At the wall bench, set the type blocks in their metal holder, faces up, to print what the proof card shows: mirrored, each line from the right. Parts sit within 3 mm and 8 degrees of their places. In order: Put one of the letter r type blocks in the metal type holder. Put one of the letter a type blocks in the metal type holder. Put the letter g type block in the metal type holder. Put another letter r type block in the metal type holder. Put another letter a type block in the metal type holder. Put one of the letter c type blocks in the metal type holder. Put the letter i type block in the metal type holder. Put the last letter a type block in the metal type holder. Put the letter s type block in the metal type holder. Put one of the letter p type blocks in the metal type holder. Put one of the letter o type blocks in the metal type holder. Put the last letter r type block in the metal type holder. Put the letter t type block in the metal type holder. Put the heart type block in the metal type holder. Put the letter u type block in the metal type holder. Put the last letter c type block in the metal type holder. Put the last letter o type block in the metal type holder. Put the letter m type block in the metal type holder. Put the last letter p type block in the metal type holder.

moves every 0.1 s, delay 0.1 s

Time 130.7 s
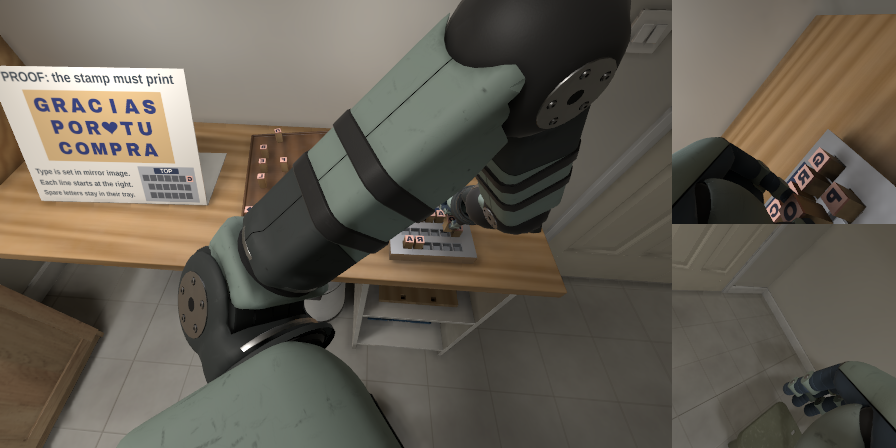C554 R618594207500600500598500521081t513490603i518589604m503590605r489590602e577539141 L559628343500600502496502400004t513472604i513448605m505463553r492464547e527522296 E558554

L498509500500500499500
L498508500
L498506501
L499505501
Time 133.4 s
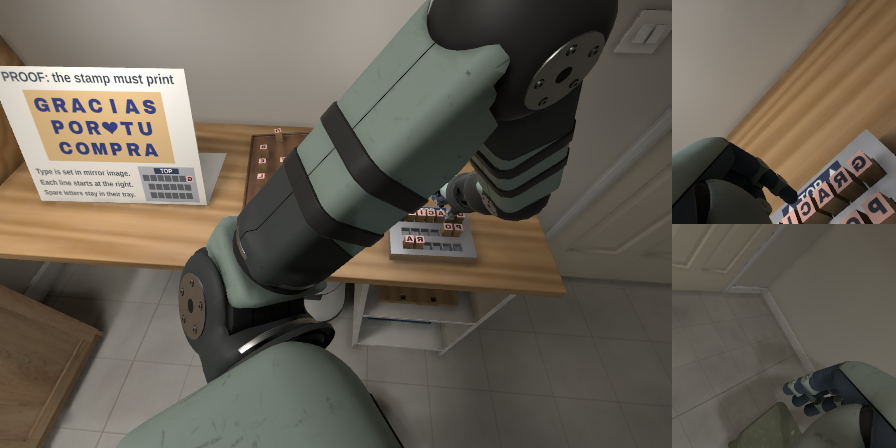C554 R618594207500600500598500521081t513490603i518589604m503590605r489590602e577539141 L553622348500600502513502401011t512478604i513444605m506464561r492466555e523518296 E558554

L465500527500469500500
L464500528500468500500m500499501
L464499529500469500500
L464500529500469500500
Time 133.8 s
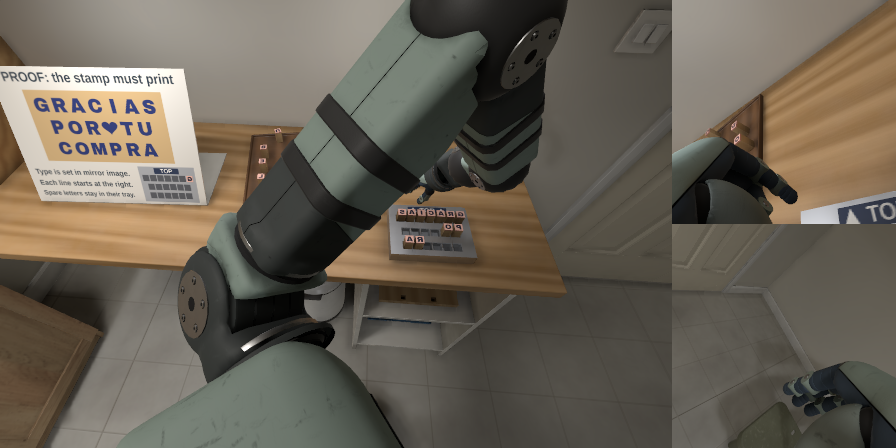C554 R618594207500600500598500521081t513490603i518589604m503590605r489590602e577539141 L539622359500600501554501416011t512478604i513444605m506464562r492466555e522520304 E558554

L464500528499469500500
L464500528499469500500
L464500529500469500500
L464501528500469500500
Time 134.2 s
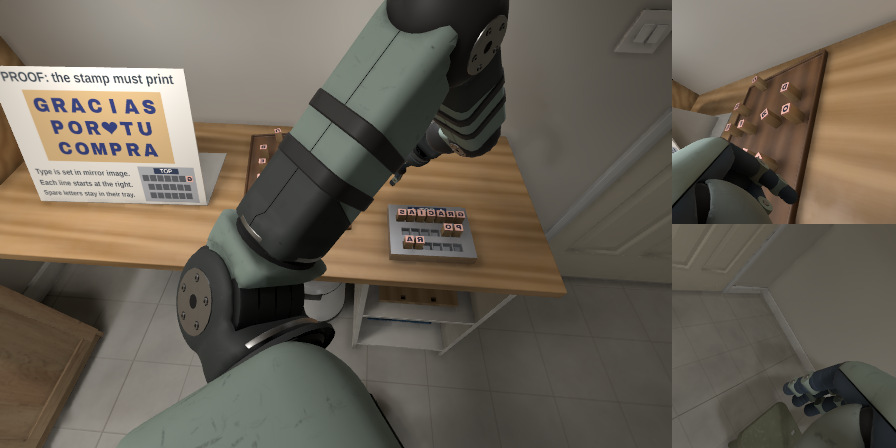C554 R618594207500600500598500521081t513490603i518589604m503590605r489590602e577539141 L524622371500600500586500449012t512478604i513444605m506463562r492466555e519524315 E558554

L464501528500469500500
L464501528500469500500
L464501528500469500500
L464502528500469500500
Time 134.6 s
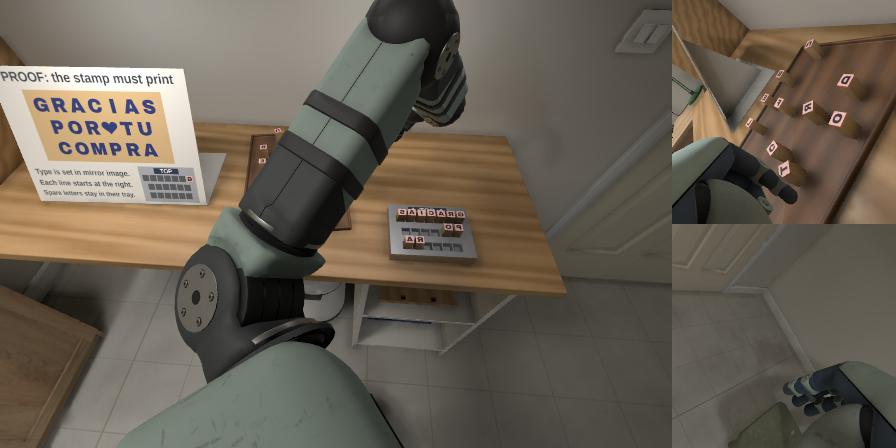C554 R618594207500600500598500521081t513490603i518589604m503590605r489590602e577539141 L510622382499600500600501492012t512478604i513444605m506463562r492466555e516532326 E558554

L464503528500469499500
L464504528500469499500
L465505527500469500500
L469507524500472500500
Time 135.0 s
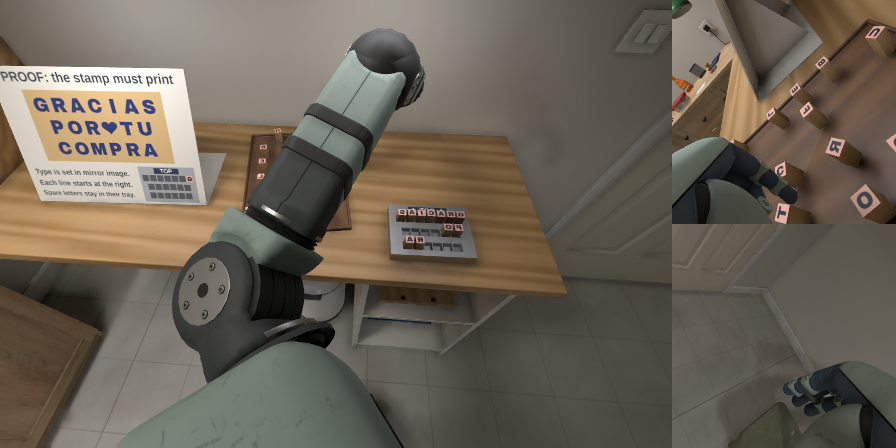C554 R618594207500600500598500521081t513490603i518589604m503590605r489590602e577539140 L495624394500600500593500537012t512478604i513444605m506463562r492466555e512546338 E558554

L473508521500477499500
L480510515500483499500
L486511509501488500500
L493507504501494500500
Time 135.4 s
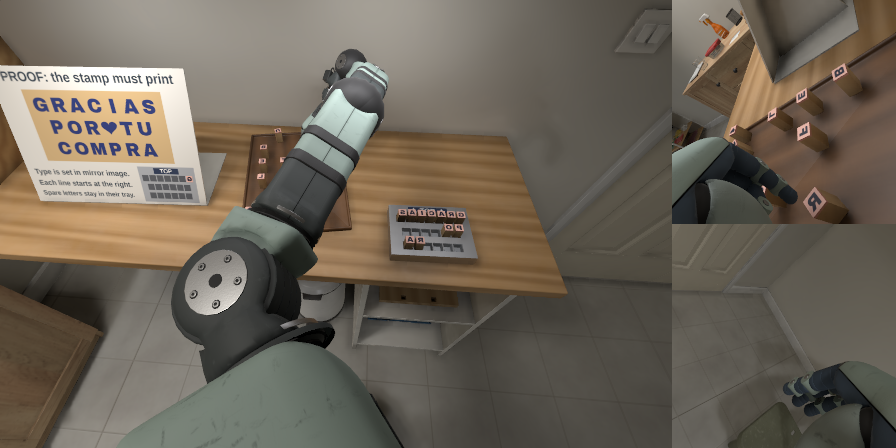C554 R618594206500600500598500521081t513490603i518589604m503590605r489590602e578539140 L485628402500600499577500564012t512478604i513444605m506463562r492466555e505565346 E558554

hold
hold
hold
hold
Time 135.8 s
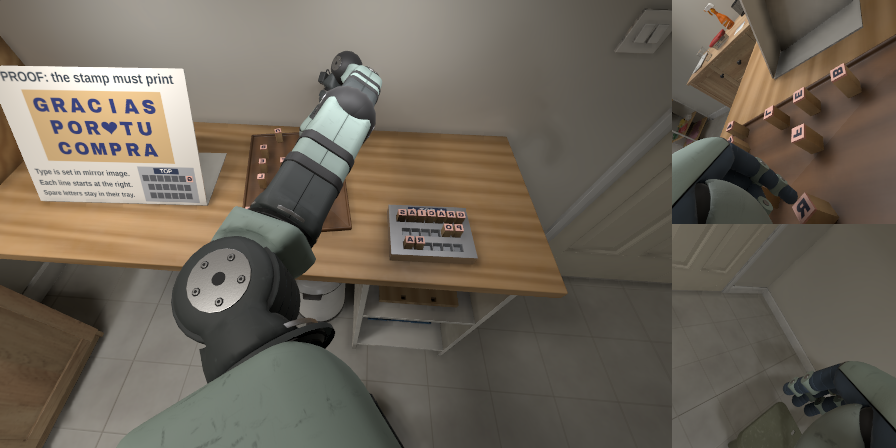C554 R618594207500600500598500521081t513490603i518589604m503590605r489590602e577539140 L484629403500600500575500566012t512478604i513444605m506463562r492466555e502569348 E558554

hold
L500499498
L500499497
hold
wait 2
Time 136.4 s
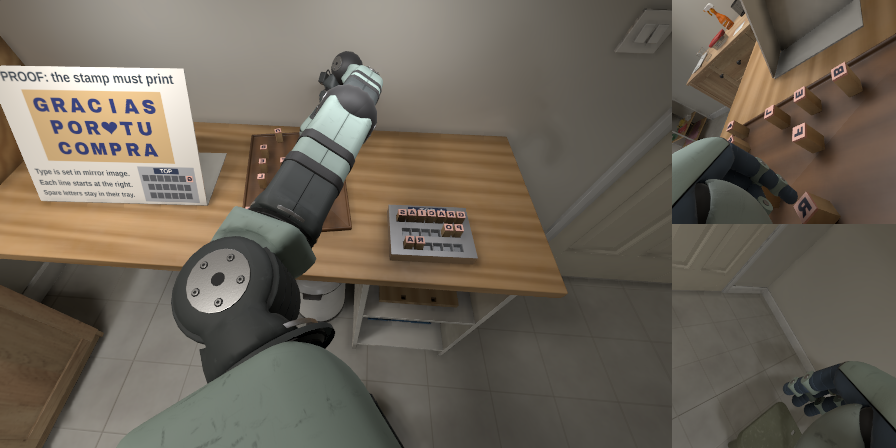C554 R618594207500600500598500521081t513490603i518589604m503590605r489590602e577539140 L484629402500600500575500566012t512478604i513444605m506463562r492466555e502568348 E558554

L495501495t500502500i500498500
L492503491500499500500
L494506492
L498510496
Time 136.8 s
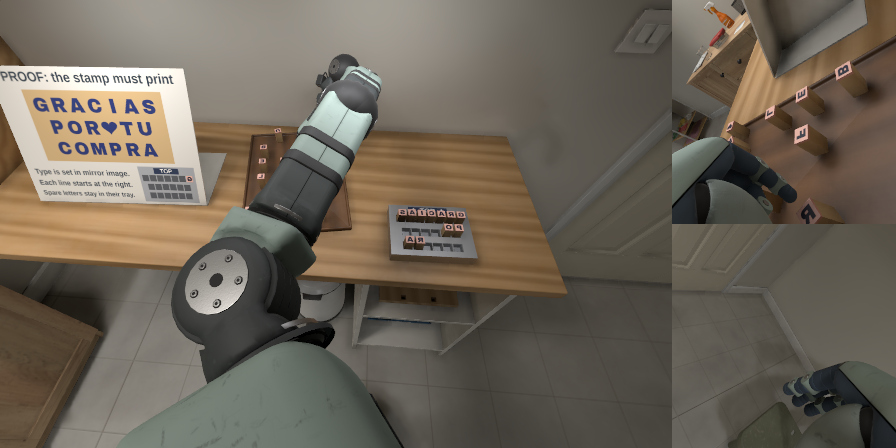C554 R618594207500600500598500521081t513490603i518589604m503590605r489590602e577539140 L482630400500600500575500567014t512479604i513442605m506463562r492466555e503566347 E558554

L499511499
L499509500
L499505499
hold
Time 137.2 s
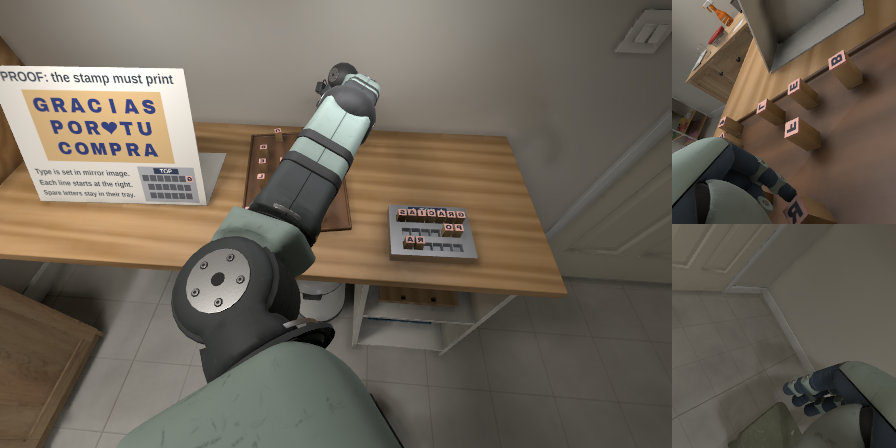C554 R618594207500600500598500521081t513490603i518589604m503590605r489590602e577539140 L482635400500600500574500567014t512480604i513442605m506463562r492466555e502568348 E558554

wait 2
Lt501498500i500502500
Lt500494500i500505500
hold
Lt500495500i500505500
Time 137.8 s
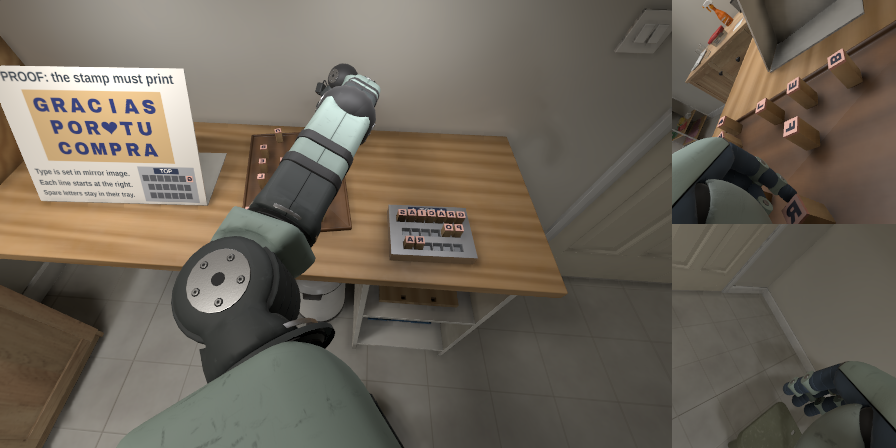C554 R618594207500600500598500521081t513490603i518589604m503590605r489590602e577539140 L482635400500600500574500567012t513478604i513444605m506463562r492466555e502568348 E558554

Lt500496500i500505500
Lt500499500i500502500
Lt501495498i501506498
Lt501489496i502510496m500500497r500500498
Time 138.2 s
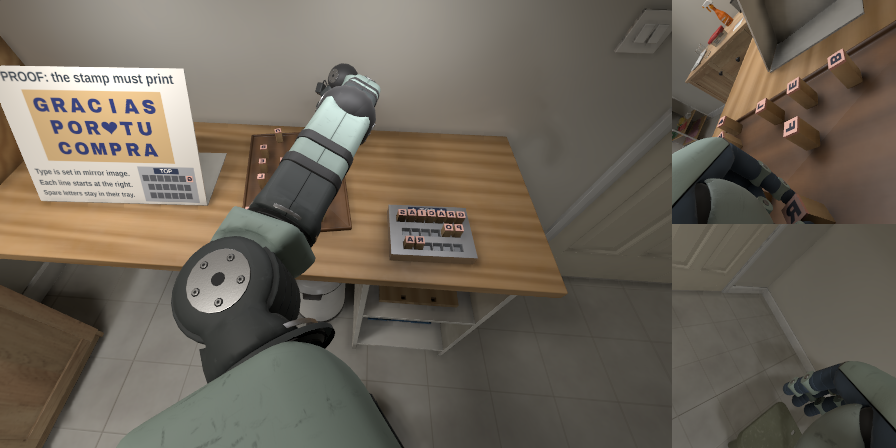C554 R618594207500600500598500521081t513490603i518589604m503590605r489590602e577539140 L482635400500600500574500567006t512474605i513447606m506463562r492466555e502568348 E558554

L499498499t501485495i502513495
L499490499r500500497
L499481499i502513496m500500497
L499471498r500500498
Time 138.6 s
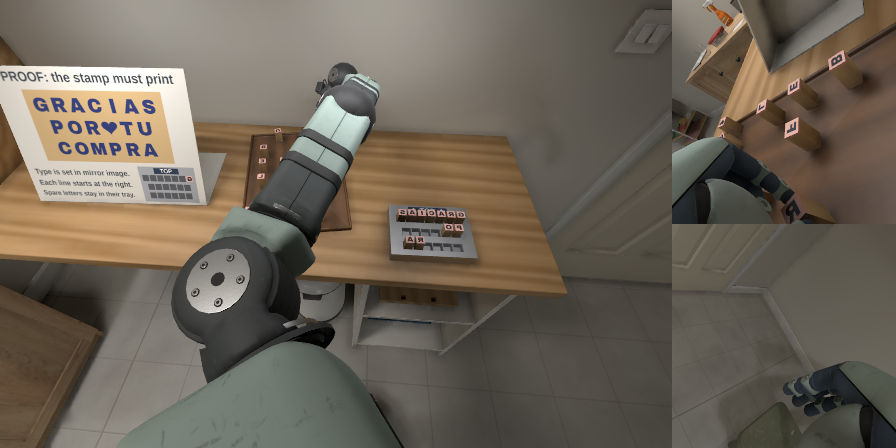C554 R618594207500600500598500521081t513490603i518589604m503590605r489590602e578539140 L482632400500600500575500567004t512473604i513449605m506463560r492466553e502566347 E558554

L500466497500501500500t502487496m500500497r500500498
L505469494500505500500
L510478491500510501500m500500497r500500498
L517488485500516501500
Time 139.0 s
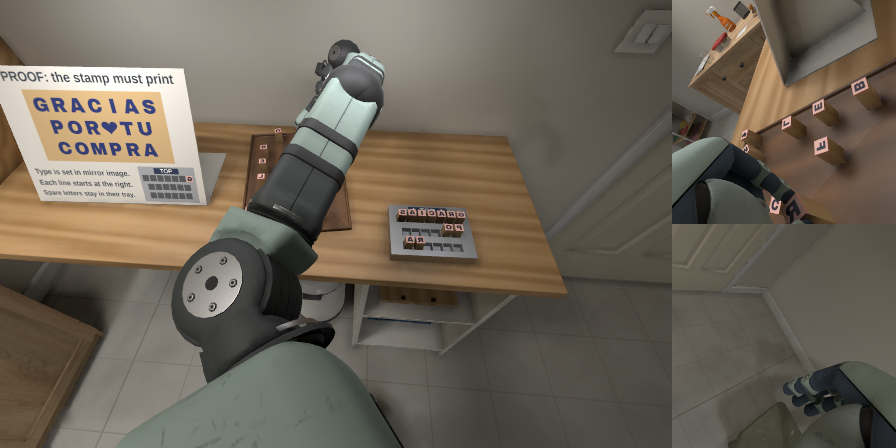C554 R618594207500600500598500521081t513490603i518589604m503590605r489590602e578539140 L483621400501600500576500565005t512473604i513449605m506463557r492466551e505559346 E558554

L524495479500522500500m500500498r500499498
L529498475500528500500m500500498r500499498
L531498473500531500500
L532499472500531500500
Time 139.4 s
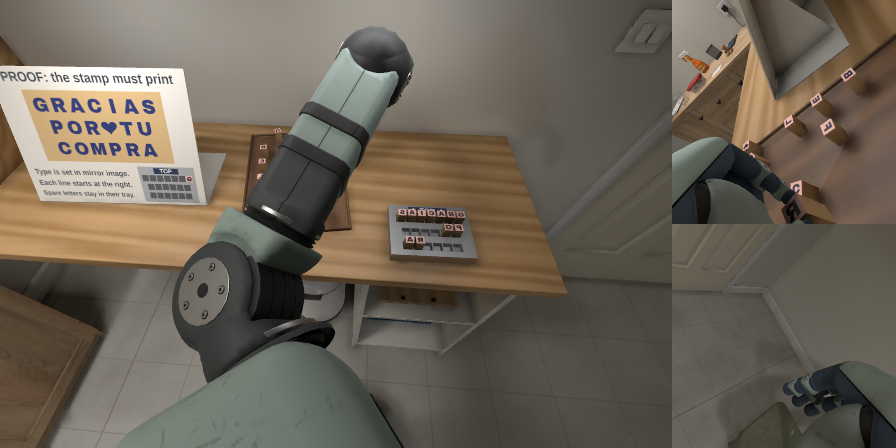C554 R618594207500600500598500521081t513490603i518589604m503590605r489590602e577539140 L492618392500600500592500539005t513473604i513449605m506463554r492465548e510544338 E558554

L532499472500531500500m500499499r500499499
L532500472500531500500
L532500473500531500500e509477472
L532500473500531500500e510480472
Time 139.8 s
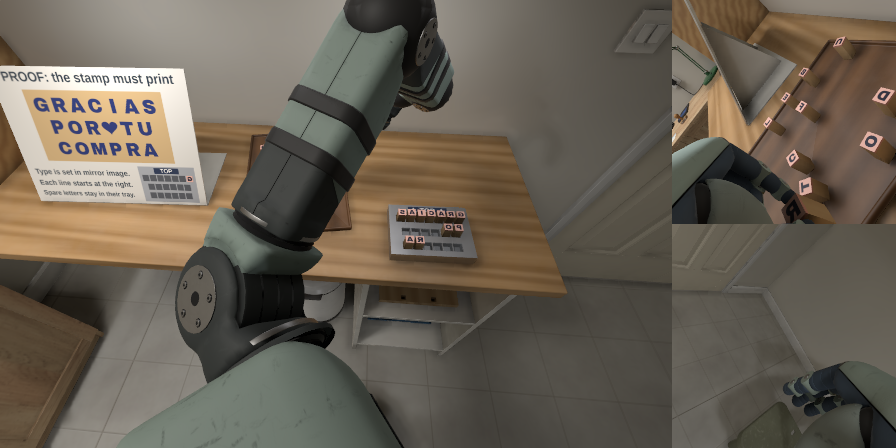C554 R618594207500600500598500521081t513490603i518589604m503590605r489590602e577539141 L506618381500600500600500494005t513473604i513449605m506462553r492464547e511530328 E558554

L532499472500531500500e508483473
L532499472500531500500
L532500473500531500500
L532500473500531500500
